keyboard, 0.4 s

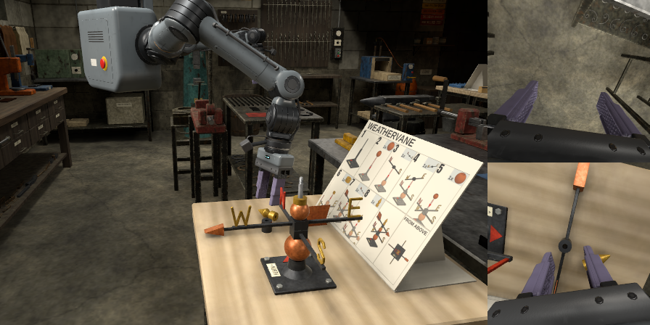R 65 388 932, -15 98 -9, -56 -1 83, 47. L 73 185 1871, 7 100 -3, 28 -5 -96, 94. Base. Camera 480, 0 30 95, 100 -1 0

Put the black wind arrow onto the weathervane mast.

R> d2 f9 s6 e2
